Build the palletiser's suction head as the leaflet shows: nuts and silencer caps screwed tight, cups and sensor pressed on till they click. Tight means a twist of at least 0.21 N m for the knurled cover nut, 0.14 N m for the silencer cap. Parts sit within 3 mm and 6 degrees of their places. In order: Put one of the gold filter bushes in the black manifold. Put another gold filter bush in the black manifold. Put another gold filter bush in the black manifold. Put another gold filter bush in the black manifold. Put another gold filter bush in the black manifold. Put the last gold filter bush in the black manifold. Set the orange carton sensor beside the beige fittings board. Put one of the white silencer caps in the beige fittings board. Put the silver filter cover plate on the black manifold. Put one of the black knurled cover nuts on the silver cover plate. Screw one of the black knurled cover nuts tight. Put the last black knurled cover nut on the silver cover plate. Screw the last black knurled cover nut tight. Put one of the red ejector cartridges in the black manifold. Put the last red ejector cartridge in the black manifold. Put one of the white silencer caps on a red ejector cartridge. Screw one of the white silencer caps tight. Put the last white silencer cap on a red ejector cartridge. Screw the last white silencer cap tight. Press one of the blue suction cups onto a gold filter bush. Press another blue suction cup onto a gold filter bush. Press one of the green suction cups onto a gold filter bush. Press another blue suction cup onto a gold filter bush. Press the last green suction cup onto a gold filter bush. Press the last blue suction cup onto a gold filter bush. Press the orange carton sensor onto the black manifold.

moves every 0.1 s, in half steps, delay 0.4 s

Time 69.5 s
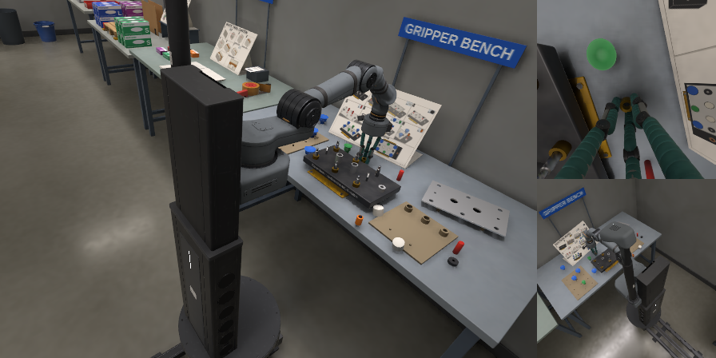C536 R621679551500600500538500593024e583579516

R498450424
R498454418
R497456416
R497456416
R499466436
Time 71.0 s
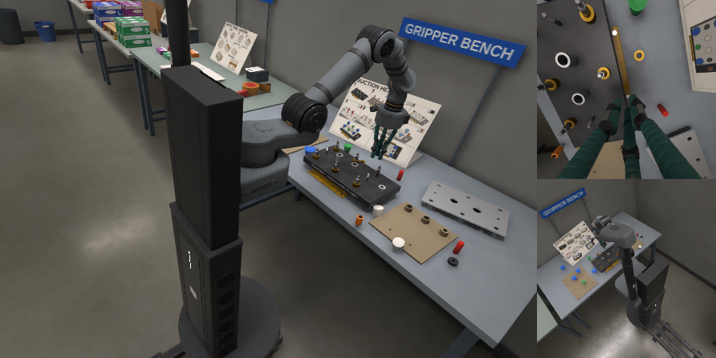C536 R620655521500600501537499593018e580548494

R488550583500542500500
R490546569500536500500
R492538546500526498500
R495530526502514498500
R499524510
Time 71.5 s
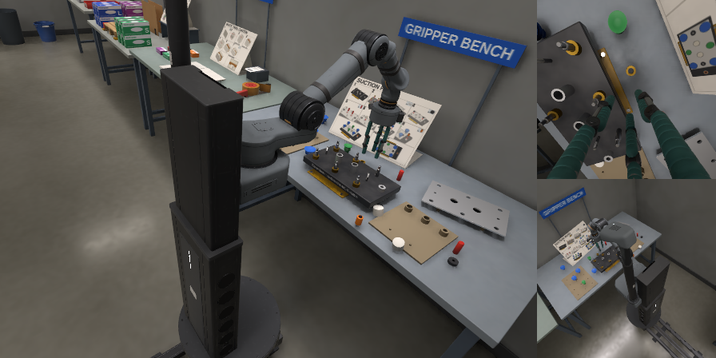C536 R619659534500600500558500582046e580555504

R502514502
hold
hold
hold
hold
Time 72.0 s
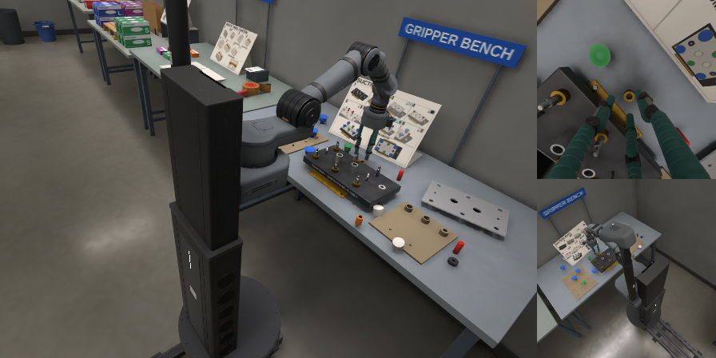C536 R617669545500600500573501568046e579565513

R504516500
R508532498
R506538498
R504534500
R502526500
R500518500
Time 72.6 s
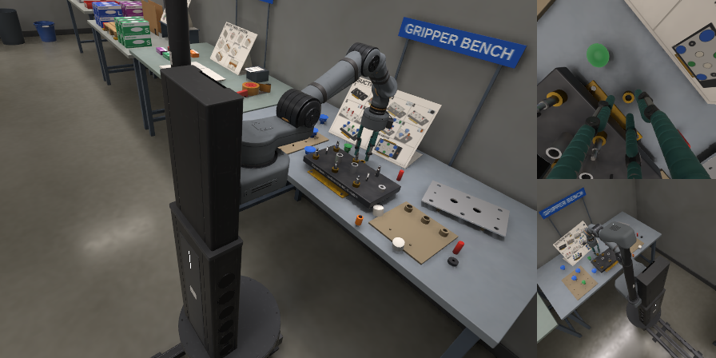C536 R617671545500600500573500568046e580566513

R500508500
hold
R500500500
R500500500500500500473
hold
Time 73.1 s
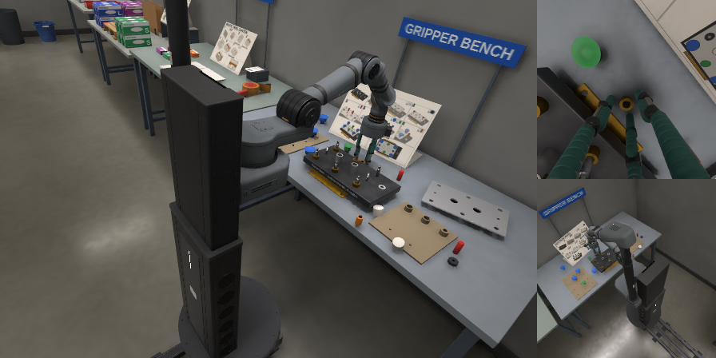C536 R618679545500600500573500568046e582572514

hold
hold
hold
hold
hold
hold
